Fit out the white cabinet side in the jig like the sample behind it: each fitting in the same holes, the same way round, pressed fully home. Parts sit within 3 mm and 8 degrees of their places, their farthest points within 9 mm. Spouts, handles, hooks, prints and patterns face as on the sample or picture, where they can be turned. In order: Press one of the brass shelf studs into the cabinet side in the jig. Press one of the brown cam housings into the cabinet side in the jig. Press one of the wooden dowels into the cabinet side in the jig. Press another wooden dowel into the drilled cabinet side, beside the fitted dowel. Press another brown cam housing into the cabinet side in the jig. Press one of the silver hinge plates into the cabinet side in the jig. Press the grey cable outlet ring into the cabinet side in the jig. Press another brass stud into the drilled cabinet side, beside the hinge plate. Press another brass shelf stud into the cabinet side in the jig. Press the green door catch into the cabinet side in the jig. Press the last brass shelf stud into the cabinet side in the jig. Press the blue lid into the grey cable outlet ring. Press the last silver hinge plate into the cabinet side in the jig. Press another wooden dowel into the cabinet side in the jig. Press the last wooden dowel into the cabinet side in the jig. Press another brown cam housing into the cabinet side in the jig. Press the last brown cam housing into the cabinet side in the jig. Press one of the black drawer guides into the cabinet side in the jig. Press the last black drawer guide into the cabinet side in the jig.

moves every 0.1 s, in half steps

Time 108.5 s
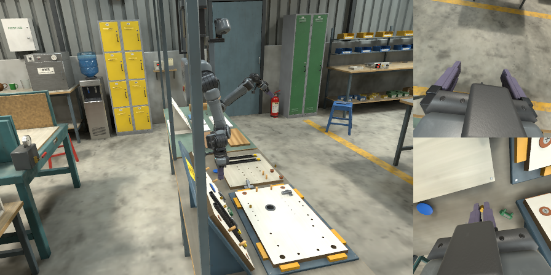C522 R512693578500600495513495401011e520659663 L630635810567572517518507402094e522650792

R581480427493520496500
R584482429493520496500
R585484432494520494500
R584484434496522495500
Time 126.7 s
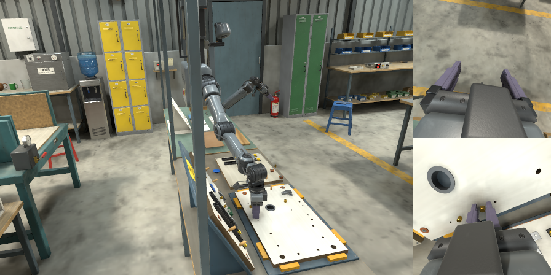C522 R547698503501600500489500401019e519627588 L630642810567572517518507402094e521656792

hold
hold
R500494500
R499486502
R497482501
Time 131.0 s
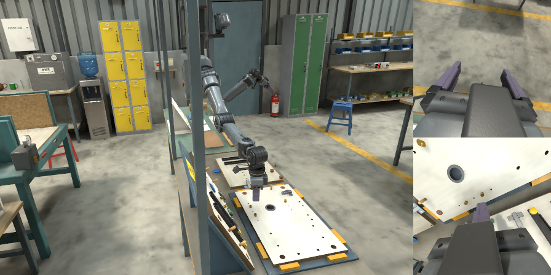C522 R547678503500600501488501401000e519615589 L630626810567572517518507402094e522641792

R500462500e500462500 L500462500e498462499
R500462500e498462499 L500464500e498462499
R500462500e497462501 L500462500e500462500
R500464500e499462502 L501464498e498462499
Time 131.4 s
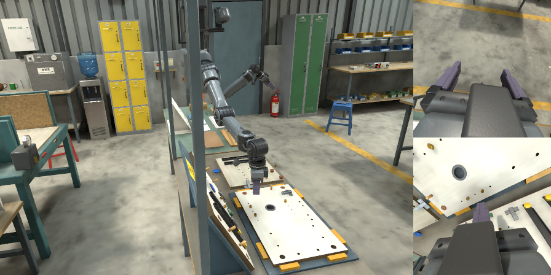C522 R547669503500600501488501401000e519606589 L630618810567572517518507402094e522633792

R500464500e500462500 L500464500e498460499
R500464500e500462500 L500464500e498462499
R500462500e500462500 L500462500e500462500
R500462500e500462500 L500462500e500462500
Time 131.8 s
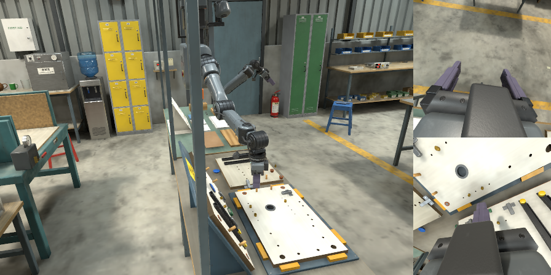C522 R547661503500600501488501401000e519598589 L630610810567572517518507402094e522624792

R500462500e499462502 L500462500e500462500
R500462500e499462502 L500462500e500462500
R500468500e500462500 L500468500e496464500
R500480500e498462499 L500478500e492468498
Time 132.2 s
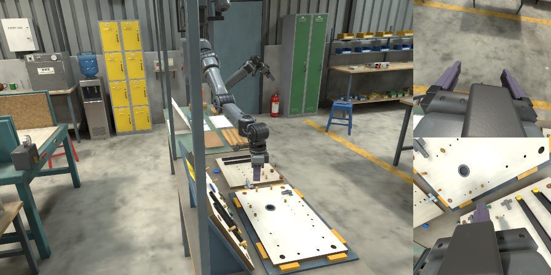C522 R547652503500600501488501401000e519589589 L630600810567572517518507402094e522616792

R500492500e498478499
hold
R500500500
hold
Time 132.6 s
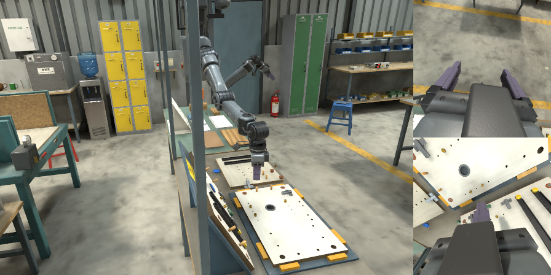C522 R547651503500600501488501401000e519586588 L630600810567572517518507402094e521614792

hold
R502482504498500499500
R508468510497500498540
R518486517486504492540
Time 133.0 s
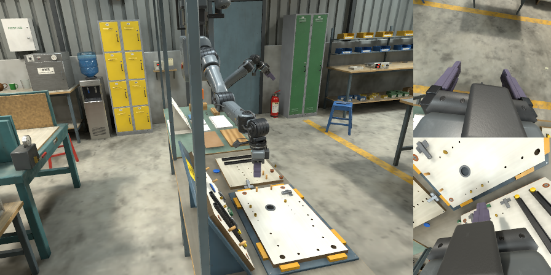C522 R547648503501600500488500401000e519589590 L630599810567572517518507402094e521614792

R528514524476506486540
R532538536472508481540
R533546538470508480540
R529550541471508478540
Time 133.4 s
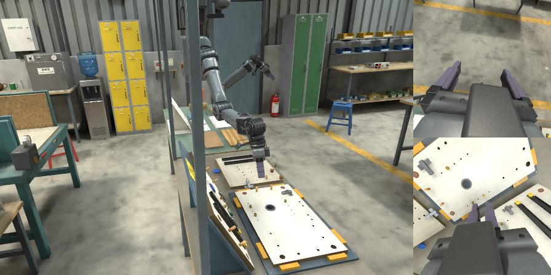C522 R554653511513597479482481403024e518607608 L630599810567572517518507402094e521614792

R525550543472508476538
R519552546473508475500
R511554548473508475500
R502554552476508474500
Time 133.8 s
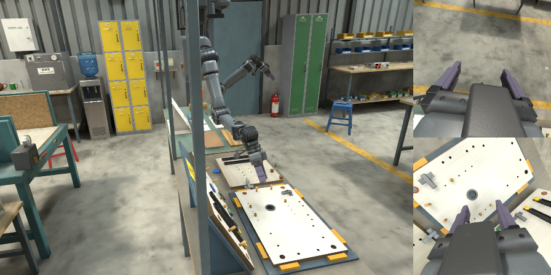C522 R559665521529586458471466410062e516619630 L630599810567572517518507402094e521614792

R490554557477508472500
R473556561482508471500
R455558564487506471500
R439550559493506473500e498504562
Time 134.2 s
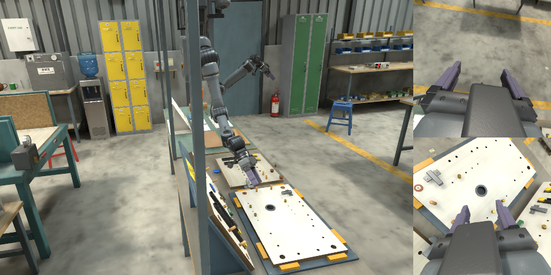C522 R554675532541574446460462417062e516624651 L630599810567572517518507402094e521614792

R428544555500506477500e489504542
R420538548505506480500e473504521
R411534544509504482500e462506510
R405530541512504484500e456506499
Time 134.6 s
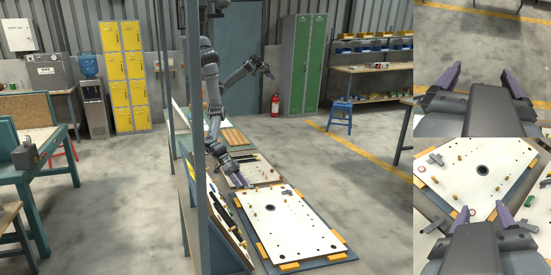C522 R535686545552565445449472419062e511624658 L630599810567572517518507402094e521614792

R405526539515506486500e451506492
R403522533518506490500e445502486
R400518531520504491500
R399516528519504492500e417498483
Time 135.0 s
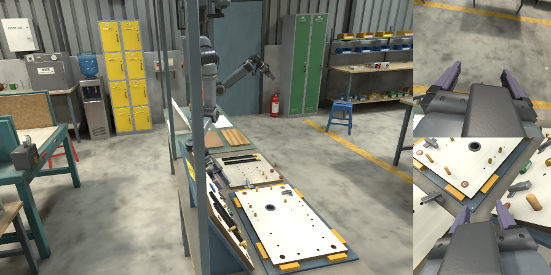C522 R516690553557566451445487418061e500625655 L630599810567572517518507402094e521614792

R388520528521508496500e404494489
R368526533522514502500e409490499
R472508511501500503500 B500500500
R479506508501500503500
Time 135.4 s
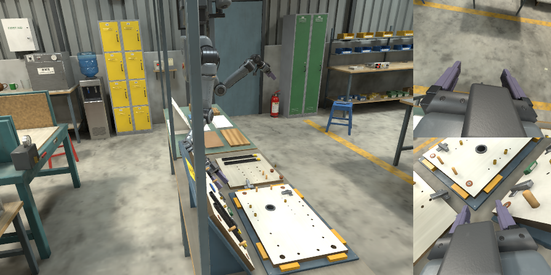C522 R515689554565564458451492413061e491624651 L631599810568572517518507402094e521614792

R481506505503506502497
hold
hold
hold
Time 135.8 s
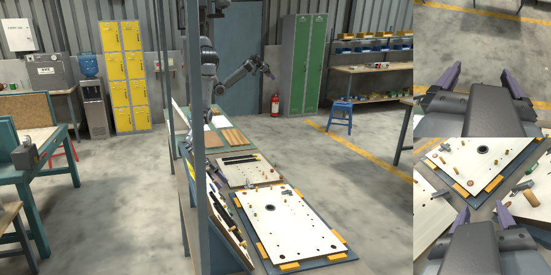C522 R515689554565563458451492413060e491624651 L631599811567572517518507402094e521614792

R482506503
R487504502
R489504503
R492504502
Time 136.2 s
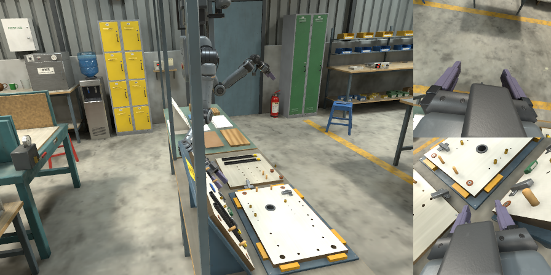C522 R515689554564564458450493413058e491625651 L630599811567572517518507402094e521614792

R495504501
R496502500
R497502501501502503500
R498502503501502503504
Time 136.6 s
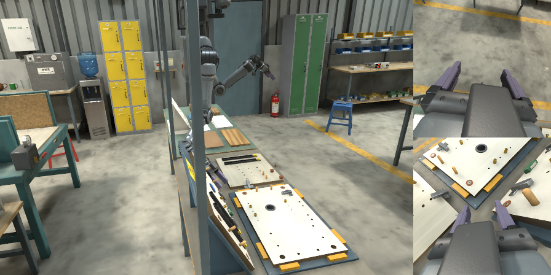C522 R515689554564564457450493414058e491625652 L630599811567572518518507402094e521614792

R494502517
R489502533
R484506546e482498545
R476510548502502501500
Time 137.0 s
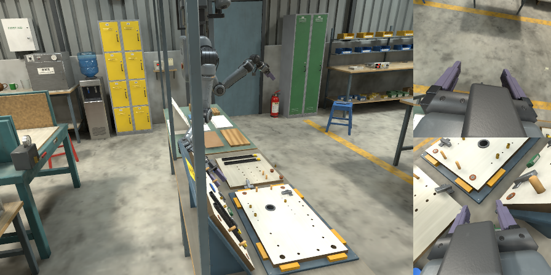C522 R513690559563565457449493414062e490625658 L630599811567572518518507402094e521614792

R456520534510510503500
R443526513516516505500
R443526489514514504500
R451524473508508502500
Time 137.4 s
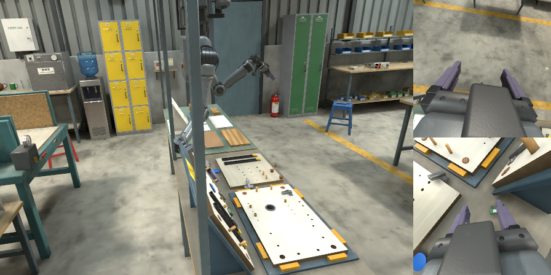C522 R501695565557570458442499419062e485624660 L630599811567572518518507402094e521614792

R464516467503504502500
R476510469
R488506481
R495502492
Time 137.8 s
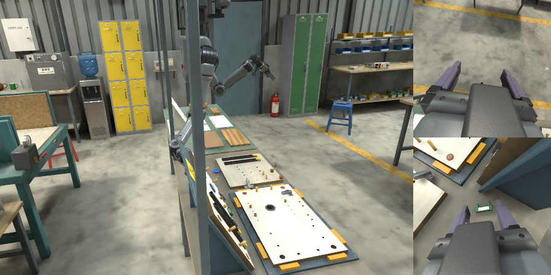C522 R495698558556571458440499420062e481623653 L630599811567572517518507402094e521614792

hold
hold
hold
R502510501501498498500e503500488
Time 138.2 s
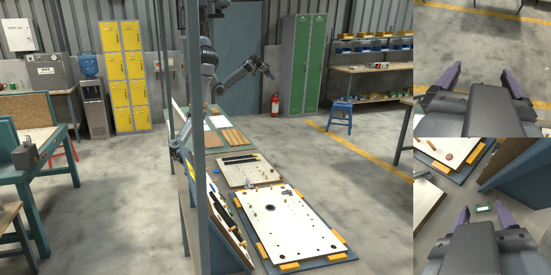C522 R495698558556571458440499420062e481623653 L630599811567572518518507402094e521614792

R502522501501496498500
R503526499501496498500
R500524500
R500516500
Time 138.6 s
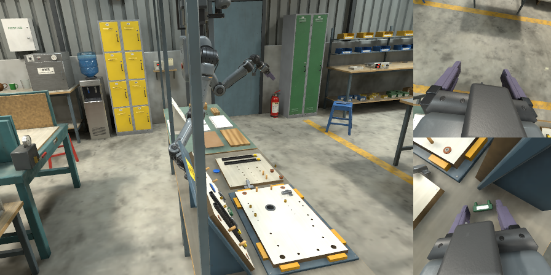C522 R496703558558571460442501418062e480622649 L630599811567572518518507402094e521614792

hold
hold
R498500499500500500460
R500500500500500500460
R500500500500500500460
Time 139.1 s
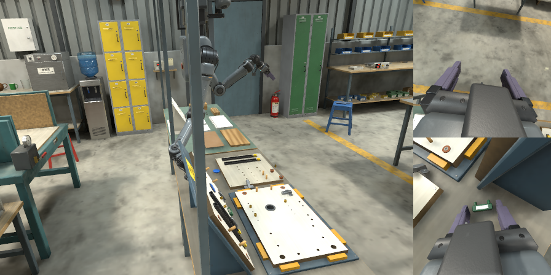C522 R496703558558571460442501418062e480622648 L630599811567572518518507402094e521614792

R500500500
hold
R500498500500500500460
R500500500500500500490
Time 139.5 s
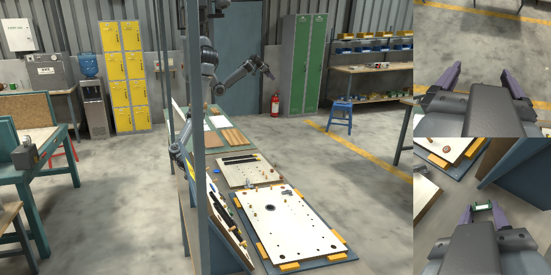C522 R496703558558571460442501418045e480622648 L630599811567572518518507402094e521614792

R500500500500500500490
R500500500500500500490
hold
hold
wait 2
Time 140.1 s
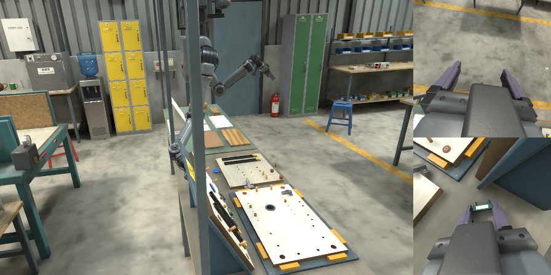C522 R496703558558571460442501418045e480622648 L630599811567572518518507402094e521614792

R502484513
R506468529
R526454546
R550444549501502498500e547508573
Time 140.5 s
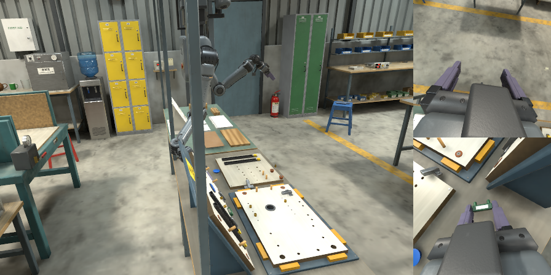C522 R499695566557571460442501419045e482623657 L630599811567572518518507402094e521614792

R561450530507510497500e556508555
R561460504514518497500e555506529
R559466484519524495500
R560470473522528495500
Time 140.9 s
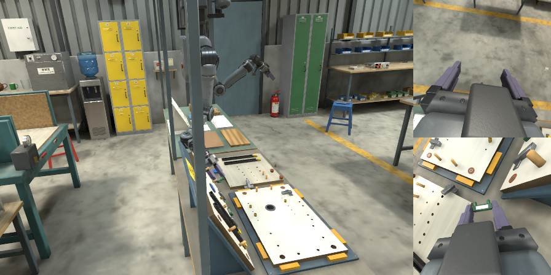C522 R513687566553574460431511429045e494625665 L630599811567572518518507402094e521614792

R558474470523530493500
R556474469523528493500
R555474470523528493500e556500477
R557472471520528494500
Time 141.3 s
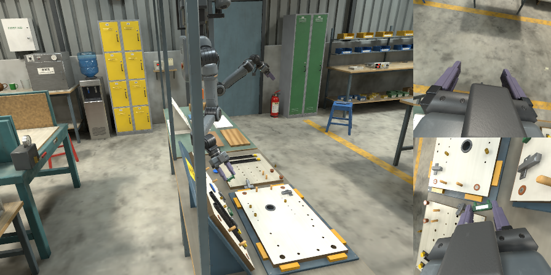C522 R525681559549578462418526449045e506625661 L630599811567572518518507402094e521614792

R557474471521528492500
R554474472521528492500
R553472474522528490500
R555474475522528490500
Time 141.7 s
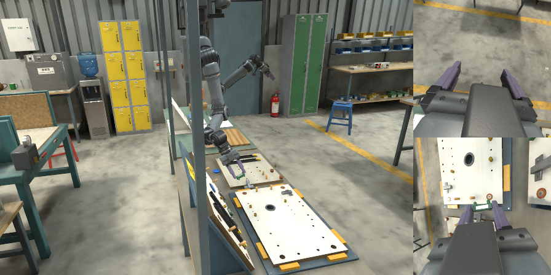C522 R537675553547581465412539474045e517624656 L630599811567572518518507402094e521614792

R553474474522528490500
R550472474522528490500
R550472474522528490500
R550472474522526490500
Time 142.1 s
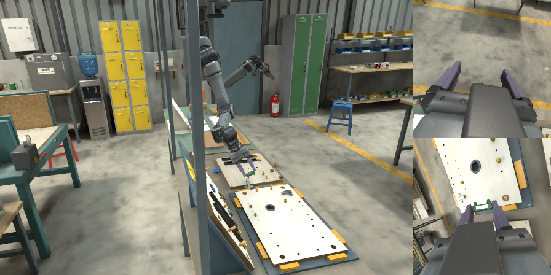C522 R549669547546583470412548500045e527621650 L630599811567572518518507402094e521614792

R551474477522526490500
R551472477523526488500
R549472476523526488500
R548472475525526489500
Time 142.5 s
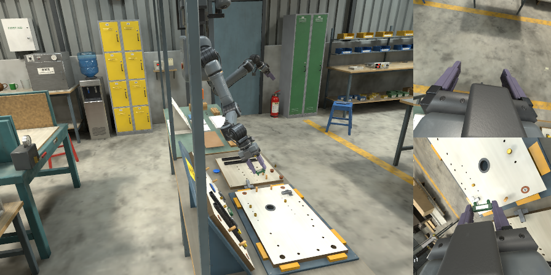C522 R560663542548585476419553527045e534617644 L630599811567572518518507402094e521614792

R547472477525526489500
R548472478523524488500
R548472478525524489500
R547472477525524489500
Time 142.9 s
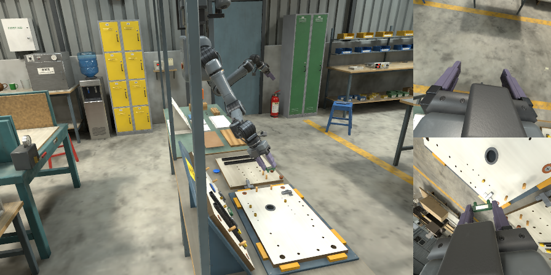C522 R571657537551585483431551552045e539613636 L630599811567572518518507402094e521614792

R546470478525522489500
R545472480526522488500
R547472480528522489500
R546470478528522489500
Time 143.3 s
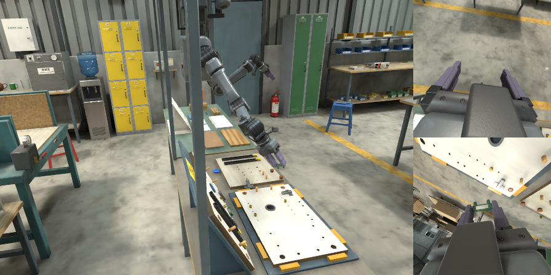C522 R581651533556583492446544572045e544607628 L630599811567572518518507402094e521614792

R543470479527522490500
R545470480528520491500
R545470480530520490500
R543470479530520490500
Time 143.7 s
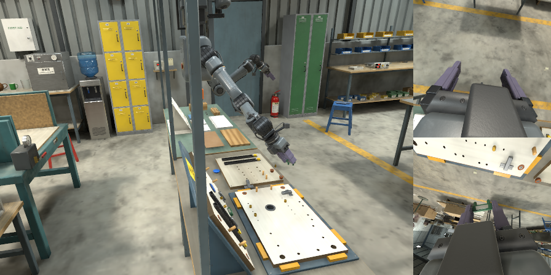C522 R590645529560580499460531586045e548600619 L630599811567572518518507402094e521614792

R542470481530518490500
R542470481531516491500
R542470481531516491500
R539470482528516491500
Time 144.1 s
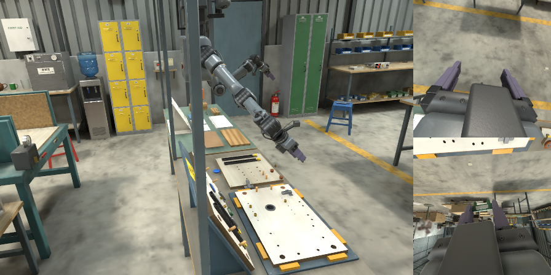C522 R600638524567573510475509596045e549590609 L630599811567572518518507402094e521614792

R532476486523512493500
R521484492516508496500
R510492495508504498500 L500500500
R503498499503502499500
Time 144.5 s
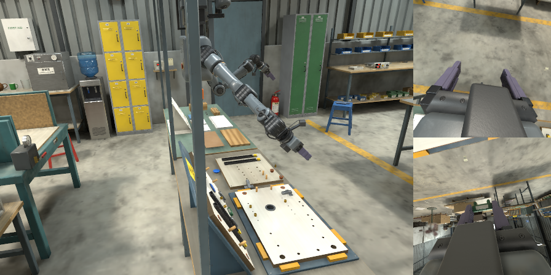C522 R604635522570570514480499598045e549584603 L630599811567572518518507402094e521614792

R500500500
hold
hold
R498506499 L500506500
R500514500e498516499 L500514500e500514500
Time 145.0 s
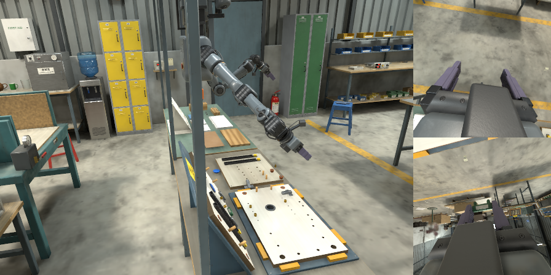C522 R604635522570570514481499598045e548584602 L630600811567572518518507402094e521614792

R500524500e499530502 L500526500e503528499
R499534502e502538501 L500534500e503536499
R500542500e500540500 L500540500e498540499
R500550500e498542499 L500550500e497544498
